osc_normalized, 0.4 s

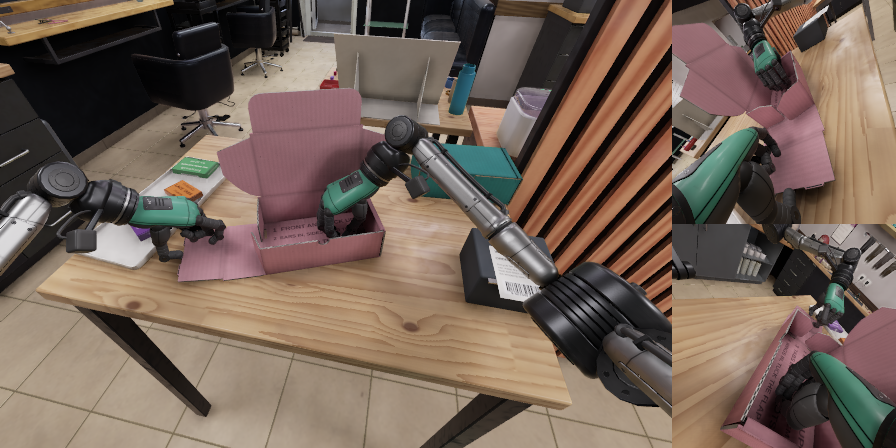R 558 -71 15, -1 -1 -100, -10 100 -1, 0, tips 15 42 121, 21 53 123, 4 56 123, -12 61 121, -28 63 109. L 549 203 9, 4 -10 -99, -37 92 -11, 30, tips 16 -16 107, 16 -77 108, 6 -44 75, -10 -40 66, -22 -39 60. Base. Head -6 34. Camera 161 -8 434, 72 -9 -69, -10 -99 2

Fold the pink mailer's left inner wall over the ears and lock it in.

[0.000, 0.000, 0.000, 0.000, 0.000, 0.000, 0.87, 0.000, -0.006, 0.001, 0.000, 0.000, 0.000, 0.000, 0.000, 0.000, 0.000, 0.000, 0.000, 0.000, 0.000, 0.000, 0.014, -0.097, 0.181, 0.000, 0.000, 0.000, 0.41, 0.000, 0.000, 0.000, 0.000, 0.000, 0.000, 0.000, 0.000, 0.000, 0.000, 0.000, 0.000, 0.000, 0.000, 0.000, 0.000, 0.000, 0.000, 0.000, 0.000]
